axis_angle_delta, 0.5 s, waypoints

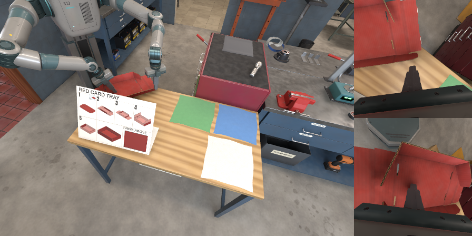R 535 -70 817, 8 34 -94, 21 91 35, 0. L 739 142 874, -1 0 -100, 23 97 0, 0. Base. Camera 1441 -411 1650, -41 48 -78, 69 72 8

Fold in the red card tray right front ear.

right position: 0.0 0.0 -0.5; rotation: -0.99 -0.14 -0.07 0.4; gripper: 0.0
left position: -0.2 -0.6 -5.4; rotation: 0.10 -0.97 0.22 0.7; gripper: 0.3
base: 0.0 0.0 0.0
